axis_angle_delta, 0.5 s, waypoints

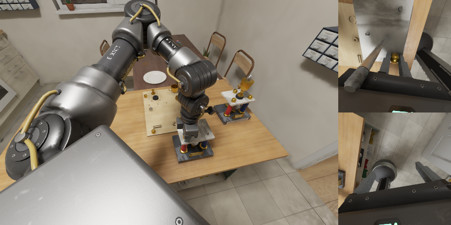R 527 -352 265, 0 0 -100, 0 -100 0, 110. L 381 189 162, 0 0 -100, -70 -71 0, 22. Base. Head 41 48. Camera 110 51 638, 51 44 -74, 65 -76 0

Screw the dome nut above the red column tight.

right position: 0.0 0.0 0.0
left position: -0.1 0.1 0.0; rotation: 0.00 0.00 1.00 28.7; gripper: 3.7
base: 0.0 0.0 0.0
